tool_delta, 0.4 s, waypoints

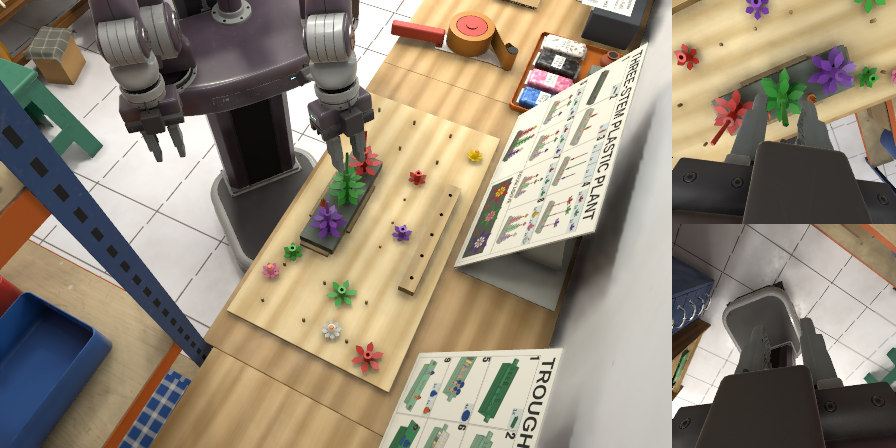R -317 738 588, 4 99 -14, -97 0 -26, 32. L 13 711 546, 13 97 -23, -87 0 -50, 32. Camera 873, -1 87 50, 100 1 0

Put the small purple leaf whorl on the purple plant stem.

R500500500 L549477478496500512500
